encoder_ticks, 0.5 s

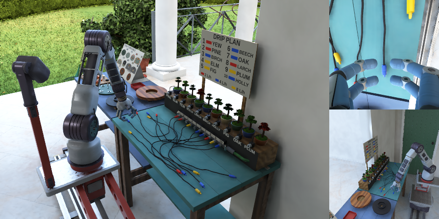R joints 47 33 119 -26 20 -110, 607 -398 40, -1 -22 -98, 4 98 -22, 22, tips 19 -19 131, 18 18 131, -18 19 131, -18 -19 131. Torso joints 408. Base. Camera -830 299 915, 73 -50 -46, -56 -83 0
2578,2425,3408,1754,2280,793,22,19,-19,131,18,18,131,-18,19,131,-18,-19,131,408,0,0,2048

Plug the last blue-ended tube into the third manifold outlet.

2579,2442,3404,1743,2268,799,22,19,-19,131,18,19,130,-18,19,131,-18,-19,131,408,0,0,2048
